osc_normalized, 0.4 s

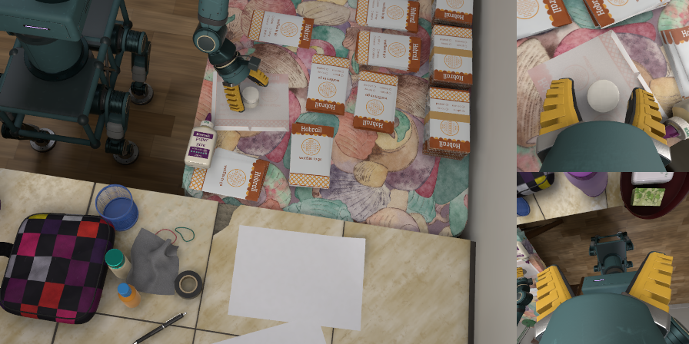R 464 28 1121, 0 0 -100, 0 -100 0, 87. L 229 632 783, 32 56 -76, 87 -50 0, 69. Camera 989 721 2176, -37 -3 -93, -15 99 3

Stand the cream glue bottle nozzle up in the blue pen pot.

[0.000, 0.000, 0.000, 0.000, 0.000, 0.000, -1.00, -0.031, -0.081, 0.240, -0.022, 0.019, -0.056, -0.55]
